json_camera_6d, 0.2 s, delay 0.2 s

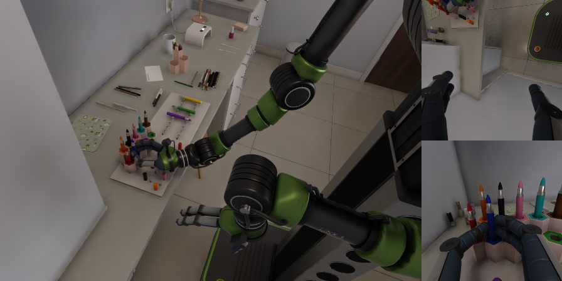R -250 34 882, -96 -23 17, 29 -69 66, 8, tips 0 -13 145, 12 12 146, -12 13 146. L -1 209 592, -54 44 72, 79 57 24, 126, tips 0 75 145, 12 -74 147, -12 -74 147. Base. Camera 785, 11 -66 -75
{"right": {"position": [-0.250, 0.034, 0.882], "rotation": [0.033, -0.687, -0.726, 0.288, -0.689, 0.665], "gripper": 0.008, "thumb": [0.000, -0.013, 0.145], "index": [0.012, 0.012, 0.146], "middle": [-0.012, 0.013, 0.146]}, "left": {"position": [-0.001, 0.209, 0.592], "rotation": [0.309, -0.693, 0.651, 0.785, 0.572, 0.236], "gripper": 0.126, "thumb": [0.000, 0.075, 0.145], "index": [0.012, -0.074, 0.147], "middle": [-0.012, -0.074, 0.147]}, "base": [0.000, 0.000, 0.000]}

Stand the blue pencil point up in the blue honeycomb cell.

{"right": {"position": [-0.250, 0.036, 0.885], "rotation": [0.030, -0.688, -0.725, 0.291, -0.688, 0.665], "gripper": 0.013, "thumb": [0.000, -0.015, 0.145], "index": [0.012, 0.014, 0.146], "middle": [-0.012, 0.016, 0.146]}, "left": {"position": [-0.001, 0.209, 0.592], "rotation": [0.309, -0.693, 0.651, 0.786, 0.571, 0.236], "gripper": 0.126, "thumb": [0.000, 0.075, 0.145], "index": [0.012, -0.074, 0.147], "middle": [-0.012, -0.074, 0.147]}, "base": [0.000, 0.000, 0.000]}
